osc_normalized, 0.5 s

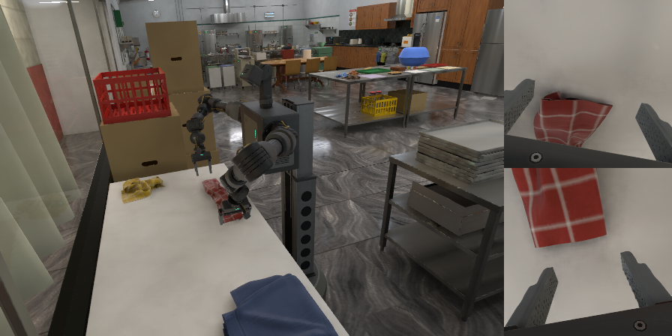R 345 -310 847, -1 36 -93, 100 4 0, 69. L 305 242 845, 1 -42 -91, 100 4 0, 110. Base. Camera 553 1417 1604, -26 -88 -40, -95 30 -5

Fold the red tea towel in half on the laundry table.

[0.101, 0.206, -0.038, -0.243, -0.011, 0.000, 0.35, -0.003, 0.002, 0.002, 0.000, 0.000, 0.000, -1.00, 0.000, 0.000, 0.000]
